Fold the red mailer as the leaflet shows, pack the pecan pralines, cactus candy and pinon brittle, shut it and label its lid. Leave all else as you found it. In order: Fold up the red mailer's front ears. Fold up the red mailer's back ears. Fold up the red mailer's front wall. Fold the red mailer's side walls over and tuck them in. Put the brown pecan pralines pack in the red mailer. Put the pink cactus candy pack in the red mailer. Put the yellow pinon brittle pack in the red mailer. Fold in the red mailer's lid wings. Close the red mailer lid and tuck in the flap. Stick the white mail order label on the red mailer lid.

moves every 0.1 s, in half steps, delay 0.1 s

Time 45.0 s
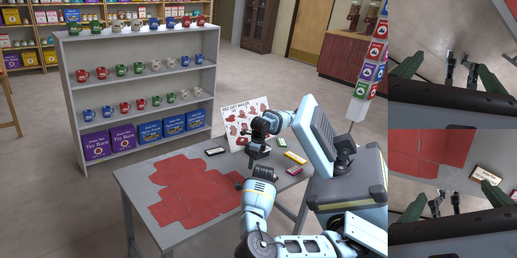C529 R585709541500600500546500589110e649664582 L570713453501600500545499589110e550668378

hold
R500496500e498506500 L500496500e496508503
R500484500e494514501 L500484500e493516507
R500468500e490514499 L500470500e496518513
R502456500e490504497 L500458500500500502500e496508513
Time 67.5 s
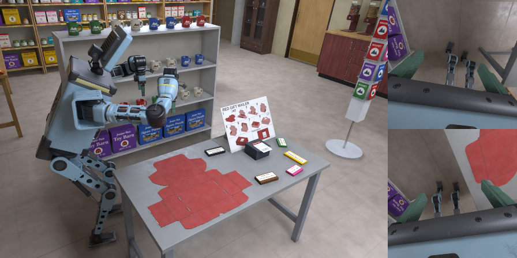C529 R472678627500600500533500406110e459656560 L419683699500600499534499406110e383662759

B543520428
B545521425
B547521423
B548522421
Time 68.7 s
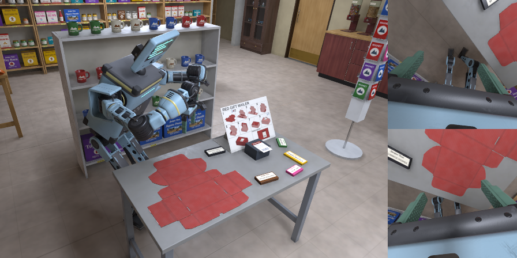C529 R500679567500600500459500409110e441656526 L511683655499600499459499409110e531662719

B548521421
B546521424
B544521426
B542520429
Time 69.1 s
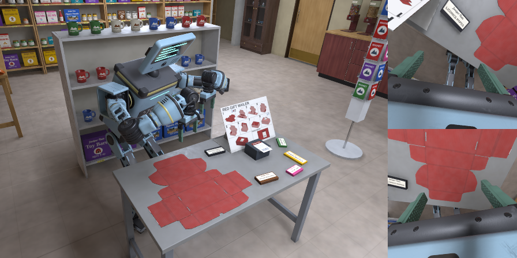C529 R498679545500600500438500422110e432656519 L530683628499600500439499421110e564662686

B540518433
B538517437
B535517440
B532516445
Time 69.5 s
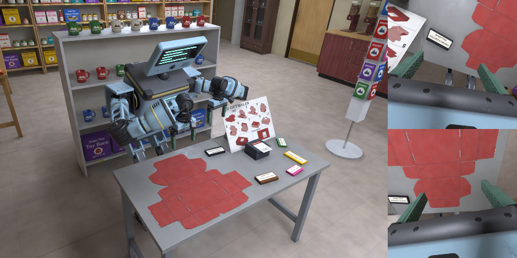C529 R492679527500600500423500436110e422656516 L540683602499600500424499435110e586662653

B530515450
B527513455
B523512460
B520511465
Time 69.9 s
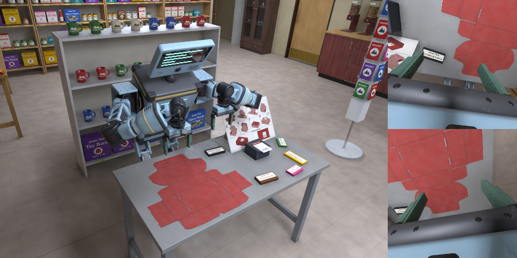C529 R486679516500600500415500447110e417656515 L545683584499600500416499446110e595662632

B517509471
B514507477
B510505483
B507503488
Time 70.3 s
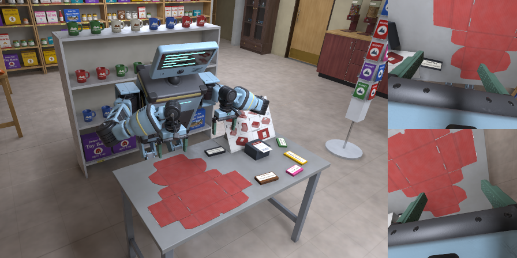C529 R482679509500600500411500455110e413656514 L546683571499600500411499454110e600662615

hold
hold
hold
hold
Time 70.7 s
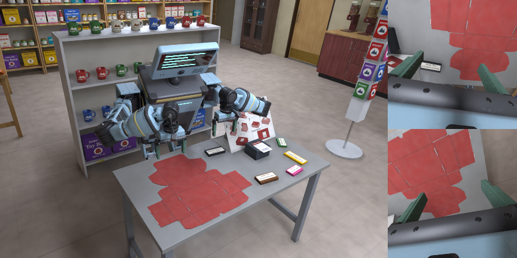C529 R480679508500600501410500457110e411656514 L546683568499600500410499456110e601662611

hold
hold
hold
L498502500500498502500
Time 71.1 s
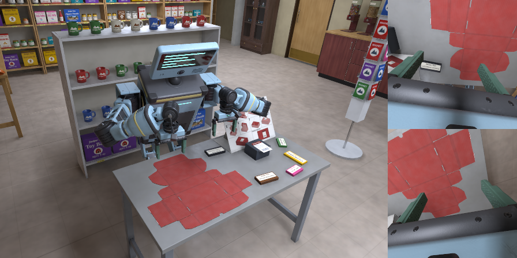C529 R480679508500600500410500457110e411656514 L546683569499600500410499456110e601662611

L498504500503494504500
L496504501505490507500
L494506501508488511500
L492508501510484513500
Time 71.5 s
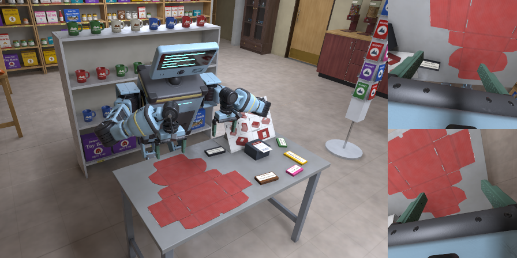C529 R480679508500600500410500457110e411656514 L545684569496600502412497452110e601662611

L490510499512480515500
L490510499512476516500
L490510499515474518500
L488510500519470522500
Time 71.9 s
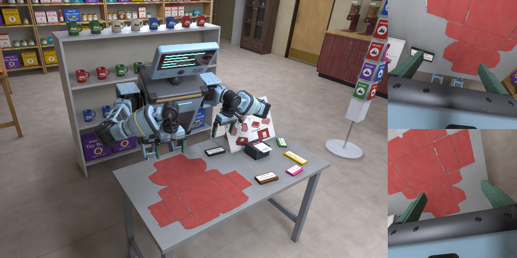C529 R480679508500600500410500457110e411656514 L543686569484598509421493439110e601665612

L486510498523466523500
L483508496526462525500
L483506494528460527500
L485506492532456526500
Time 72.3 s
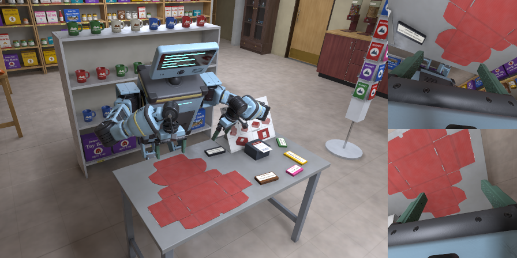C529 R480679508500600500410500457110e411656514 L540688568464591519441493420110e602670614

L487504490536454527500
L488502485540452531500
L489498479545448532500
L488496471549446534500
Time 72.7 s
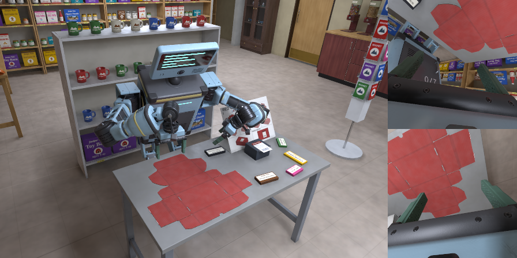C529 R480679508500600500410500457110e411656514 L537688565434571525477513404110e602677618

L491494465553446533500e494536513
L494492456557446537500
L497490446558444541500
L499490434562442542500
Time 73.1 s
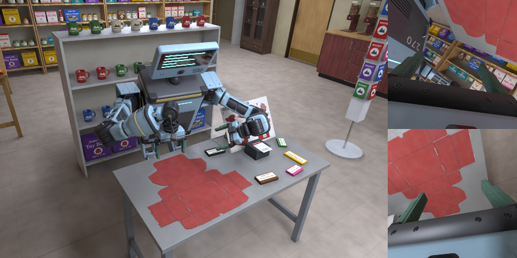C529 R480679508500600500410500457110e411656514 L535687556410540516508552415110e601684621

L499488421562444544500
L497488418558448543500e493524505
L497488416552450541500e494518503
L497490418546454538500e492518499
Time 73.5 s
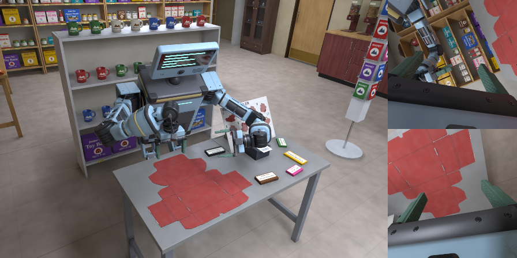C529 R480679508500600500410500457110e411656514 L535685541401511491514585449110e599689622

L495492418541458537500e489516495
L495494420539462535500
L496496424537462533500
L496500428535464534500
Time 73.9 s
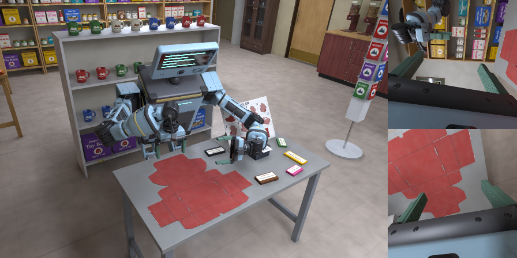C529 R480679508500600500410500457110e411656514 L534683521410491457496599487110e596694621

L501506431535464534500
L505512433537464535500
L508518438537464535500
L511526444537466535500
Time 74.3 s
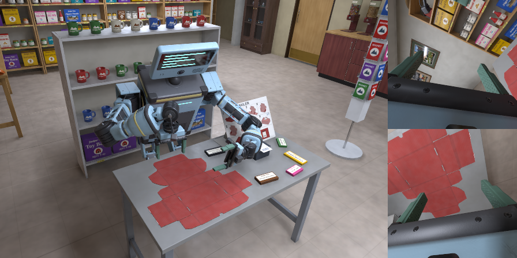C529 R480679508500600500410500457110e411656514 L535686506430486430470595511110e593697618

L515532449537466535500
L518540455537464535500
L519546461537464535500
L524554469537462537500
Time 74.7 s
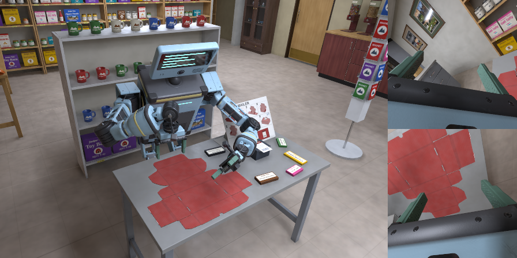C529 R480679508500600500410500457110e411656514 L538694495454493411441577524110e591698616

L529560474539462537500
L530568482539462535500
L535572489541460535500e492500487
L540582499545458534500e496492484
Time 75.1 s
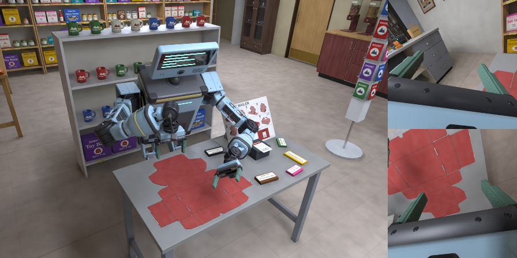C529 R480679508500600500410500457110e411656514 L545708490481512403416549522110e588700613

L547586506547458534500e498486482
L550588513549458532500e502482482
L551582521548462528500e504476481
L546568528546468524500e506472483
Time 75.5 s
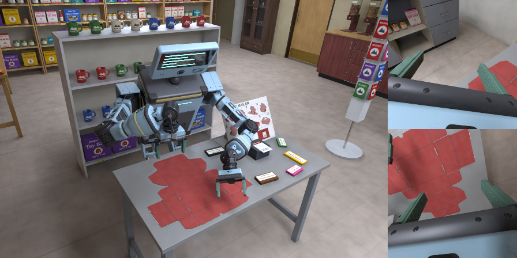C529 R480679508500600500410500457110e411656514 L554725492503541409403524508110e588698610

L542554531541470523500e508470485
L539548533539474521500e508472487
L535538534537476519500e508472487
L531530534535478518500e507472489
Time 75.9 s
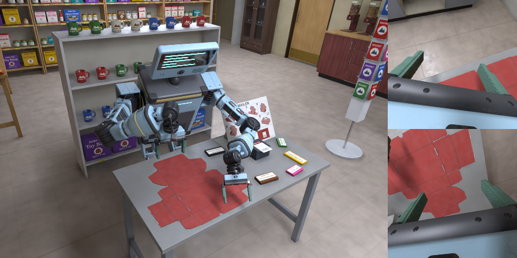C529 R480679508500600500410500457110e411656514 L564739499513572431401506488110e590690606

L525524537533480518500e507472491
L521518536530480516500e507472491
L519514536528482516500e507474491
L515508534526484517500e507474495
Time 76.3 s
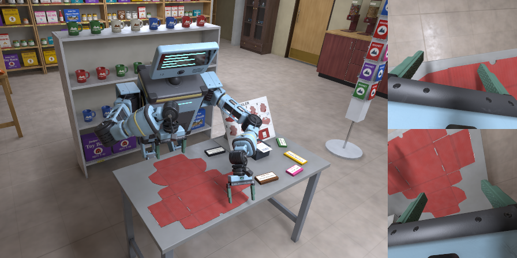C529 R480679508500600500410500457110e411656514 L569743506512586450403499474110e591686605

L512504533524484515500e505476493
L509502533524486515500e503480494
L506498529522486515500e503480496
L504496528520488513500e503480496
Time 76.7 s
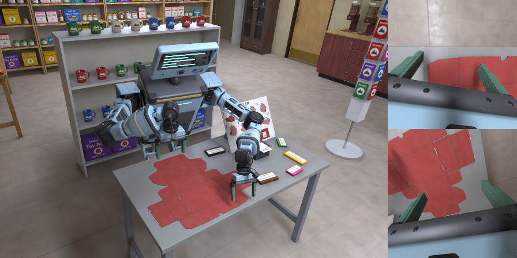C529 R480679508500600500410500457110e411656514 L572744514506595469408494462110e592681604

L501494526518490512500e503482496
L501492522515490510500e504484497
L501492520513490510500e501488496
L500490518513492510500e502488498
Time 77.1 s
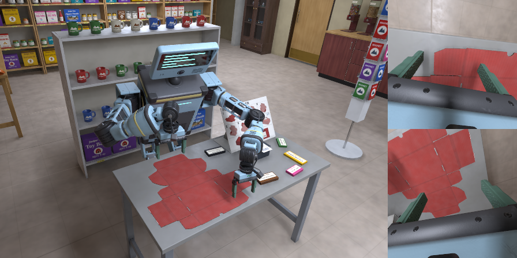C529 R480679508500600500410500457110e411656514 L573743520499599484413491452110e593676603

L500490516511494509500e502488498
L498494514509496507500e502490498
L499494510507496505500
L499494506507496505500
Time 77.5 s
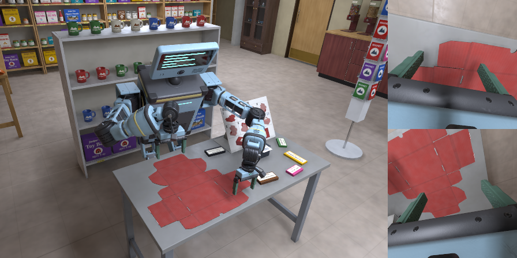C529 R480679508500600500410500457110e411656514 L573741523494599491416490447110e593674603

L499494504
L499498504502498502500
L500500502
L500500500
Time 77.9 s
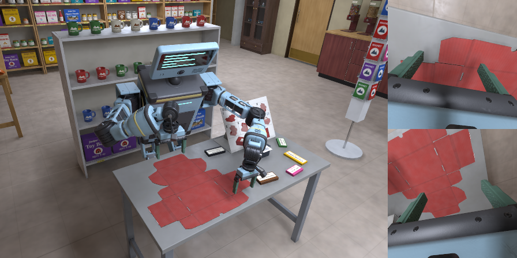C529 R480679508500600500410500457110e411656514 L572740525491599494417490445110e593674603

hold
hold
R513548474502496498460e490496501 L500500500500502500460
R527596448501494496460e488490500 L500500500500500500460
R530612437501494496460e500504500 L500502498500500500460e502498500
